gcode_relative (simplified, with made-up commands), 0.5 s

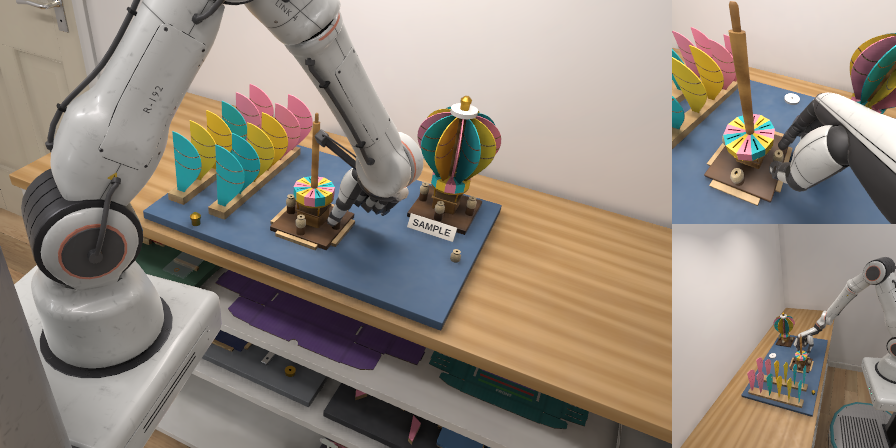R 544 -189 926, 7 45 -89, 99 -16 0, 13, tips 21 42 177, 22 88 178, 9 64 90, -14 59 81, -32 59 73. Base. Camera -405 -441 1613, 78 21 -59, 30 -95 5

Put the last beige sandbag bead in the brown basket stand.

G91 G1 X-2.3 Y-47.0 Z13.5 A0.0 B0.0 C0.0 S22.3
M100 (thumb) -0.1 -1.0 0.0
M100 (index) -0.3 2.7 0.0
M100 (middle) -0.5 -1.8 8.6
M100 (ring) -0.1 -0.3 7.6
M100 (little) 1.1 -2.7 9.5
